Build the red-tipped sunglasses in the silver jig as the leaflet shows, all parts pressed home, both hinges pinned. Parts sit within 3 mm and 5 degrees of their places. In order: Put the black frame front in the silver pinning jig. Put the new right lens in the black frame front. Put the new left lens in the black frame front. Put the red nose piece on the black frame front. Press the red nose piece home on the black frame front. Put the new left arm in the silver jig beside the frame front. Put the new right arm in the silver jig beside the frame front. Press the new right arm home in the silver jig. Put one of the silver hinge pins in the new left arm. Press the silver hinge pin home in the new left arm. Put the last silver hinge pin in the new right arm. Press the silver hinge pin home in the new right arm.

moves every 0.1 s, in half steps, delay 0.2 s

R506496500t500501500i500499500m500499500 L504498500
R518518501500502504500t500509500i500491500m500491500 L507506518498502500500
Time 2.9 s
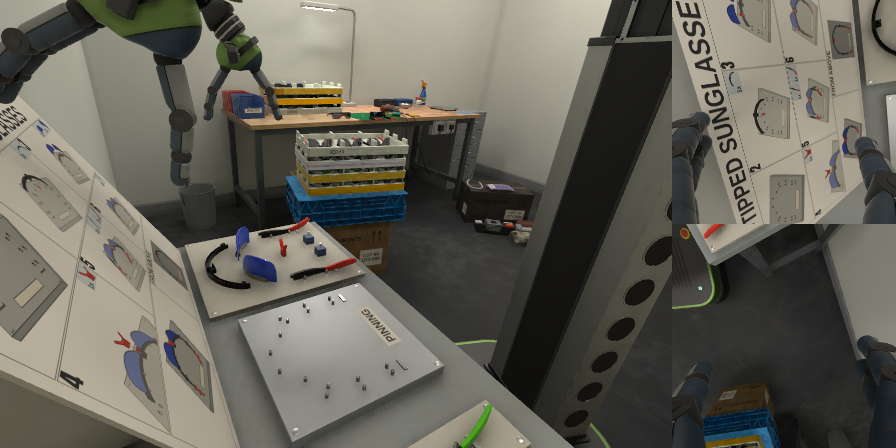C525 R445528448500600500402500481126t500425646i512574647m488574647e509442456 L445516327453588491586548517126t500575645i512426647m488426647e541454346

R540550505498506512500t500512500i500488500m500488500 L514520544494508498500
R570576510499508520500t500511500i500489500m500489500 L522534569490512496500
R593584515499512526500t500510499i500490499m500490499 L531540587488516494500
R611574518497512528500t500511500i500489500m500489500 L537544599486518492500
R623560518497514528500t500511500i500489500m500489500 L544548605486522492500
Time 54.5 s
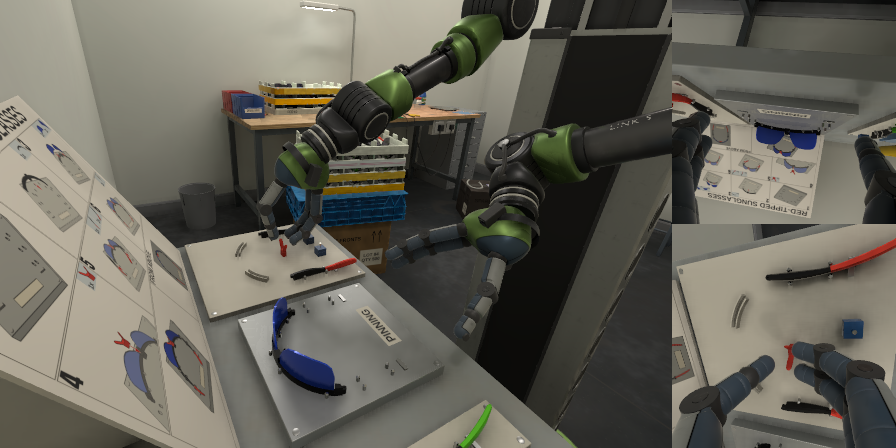C525 R476567383472596491583529548016t500483646i512516646m488516647e569476437 L529565345423557471539506408126t500575645i512426647m488426647e612485323

R500528498
R500528498
R502524500
R500516500
R500508500
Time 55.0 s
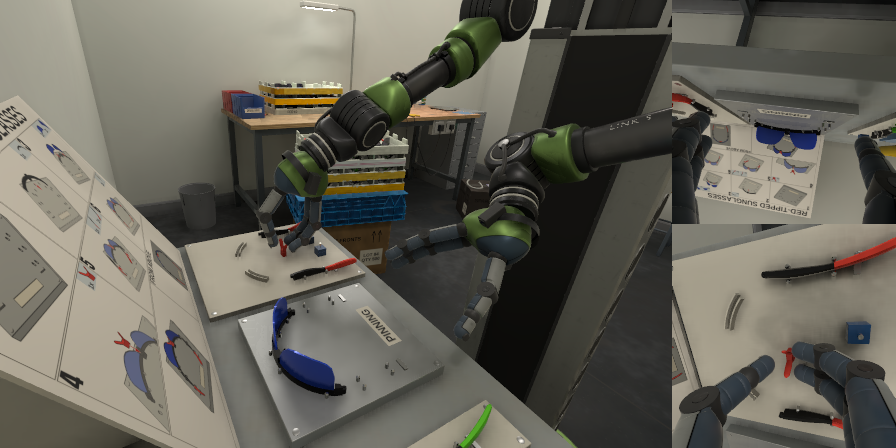C525 R476570382472596490583529548016t500483646i512516646m488516647e567477436 L529565345423557471539506408126t500575645i512426647m488426647e612485323

hold
hold
hold
Rt500505500i500496500m500496500
Rm500495500
Rt500505500i500496500m500495500
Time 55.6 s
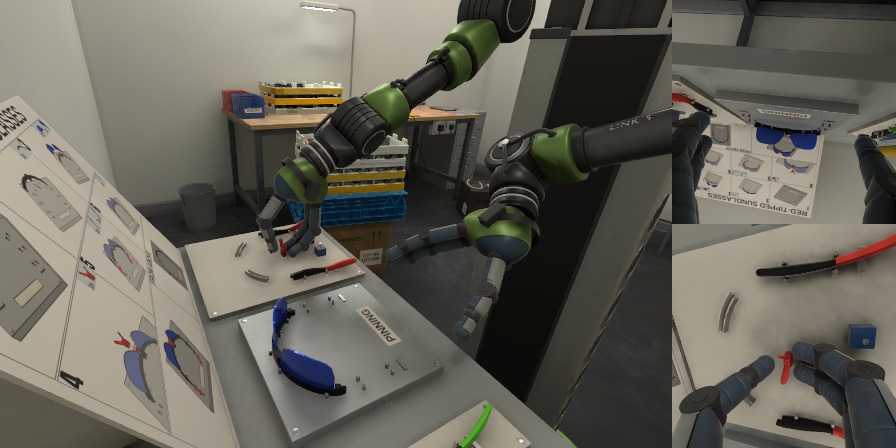C525 R476573382472596490583529549016t500483646i512516646m488516647e566477435 L529565345423557471539506408126t500575645i512426647m488426647e612485323

Rt500505500i500496500m500495500
Rt500505500i500496500m500495500
Rt500505500i500496500m500494500
Rt500505500i500498500m500500499
Rt500503498i500498499m500497498
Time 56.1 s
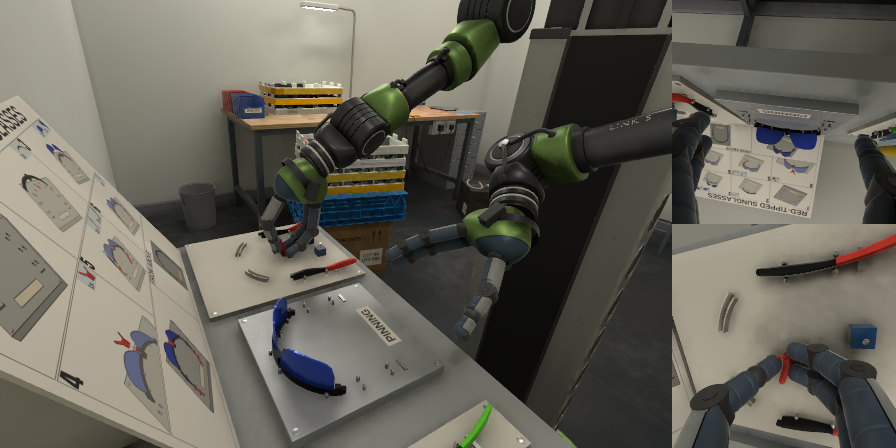C525 R476573382472596490583529549003t500490646i512510647m488510647e566477435 L529565345423557471539506408126t500575645i512426647m488426647e612485323

Rt500505497i500496498m500495497
Rt500503498i500497499m500496499
Rt500504499i500497499m500495499
Rm500496499
hold
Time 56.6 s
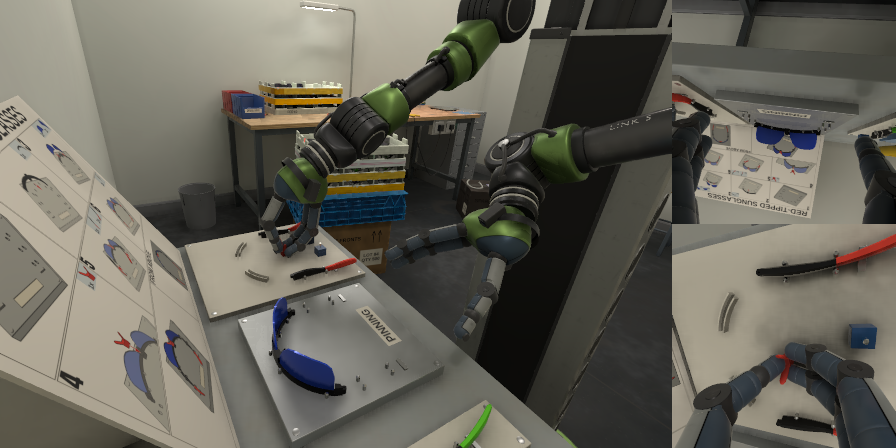C525 R476573382472596490583529549000t500492645i512509646m488508646e566477435 L529566345423557471539506408126t500575645i512426647m488426647e612485323

R500496500
R500486500
R502472500
R502458498
R505446482
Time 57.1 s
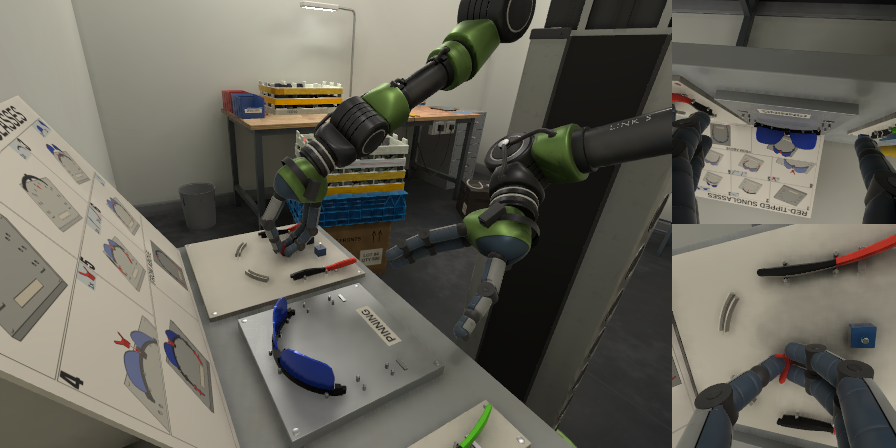C525 R476572382472596490583529548000t500492646i512509647m488508647e567477435 L529566345423557471539506408126t500575645i512426647m488426647e612485323

R509436458
R511442428
R515460401
R518480383
R520492373
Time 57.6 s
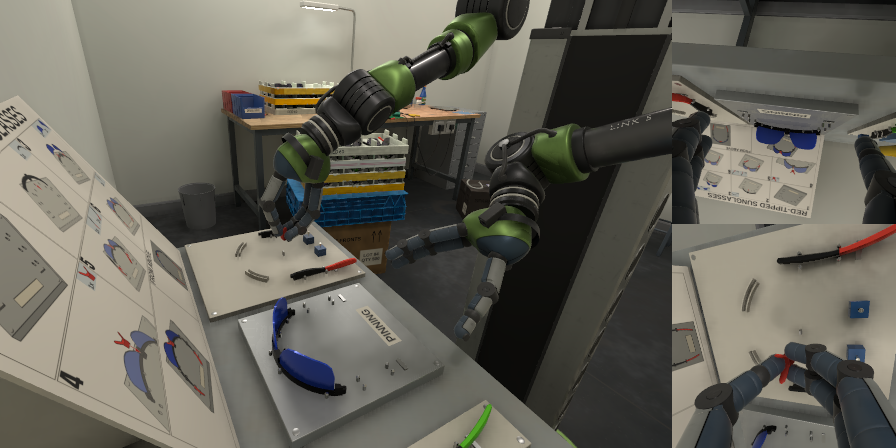C525 R477563378473596490582529549000t500492646i512509647m488508647e565476442 L529565345423557471539506408126t500575645i512426647m488426647e612485323

R522498371
R524500371
R524500373
R524498373
R522502377498502498500
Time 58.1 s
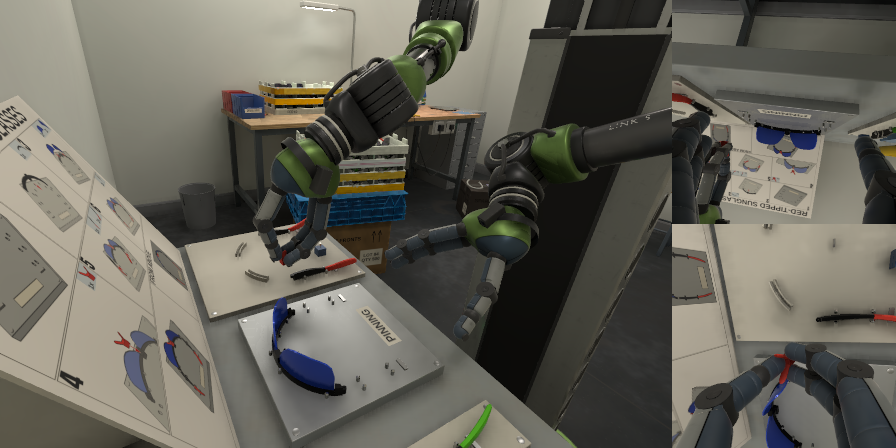C525 R481559351472595490582529548000t500492646i512509647m488508647e545482438 L528566345423557471539506408126t500575645i512426647m488426647e612485323

R522512385
R517524409
R512536446500500500500
R505534476t500505498i500496499
R504522494t500504498m500497499
